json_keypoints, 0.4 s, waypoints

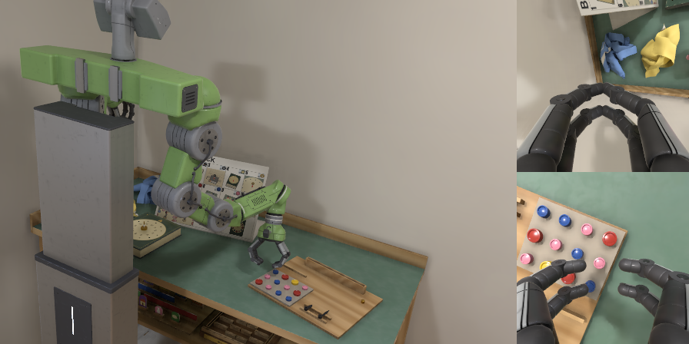R 385 -322 854, -32 -12 -94, -20 98 -5, 38, tips 19 -27 131, 18 27 131, -18 27 131, -18 -27 131. L 530 425 1190, 52 1 -85, -84 17 -51, 0, tips 19 4 146, 18 -5 145, -18 -5 146, -18 4 146. Base. Camera -1028 -926 1816, 84 40 -37, 46 -88 9
{"right": {"points": [423.5, -307.6, 967.0, 390.8, -350.1, 855.7, 379.4, -292.9, 852.6], "thumb": [18.7, -27.2, 130.9], "index": [18.4, 27.2, 130.6], "middle": [-18.4, 27.4, 130.8], "ring": [-18.4, -27.5, 130.9]}, "left": {"points": [467.7, 424.4, 1292.0, 521.9, 426.7, 1184.5, 538.8, 423.4, 1194.8], "thumb": [18.7, 4.3, 146.3], "index": [18.4, -4.7, 145.3], "middle": [-18.4, -4.7, 145.8], "ring": [-18.4, 4.4, 145.9]}, "base": [0.0, 0.0, 0.000]}

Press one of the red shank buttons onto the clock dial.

{"right": {"points": [429.6, -374.5, 948.6, 402.7, -417.2, 835.9, 380.2, -363.4, 836.0], "index": [18.4, 27.3, 130.5], "middle": [-18.4, 27.5, 130.7], "ring": [-18.4, -27.6, 130.8]}, "left": {"points": [467.6, 423.9, 1292.1, 521.8, 426.3, 1184.6, 538.7, 422.9, 1194.8], "thumb": [18.6, -25.6, 126.3], "index": [18.4, 34.5, 116.2], "middle": [-18.4, 34.3, 115.8], "ring": [-18.4, -34.6, 115.9]}, "base": [0.1, 0.1, 0.000]}
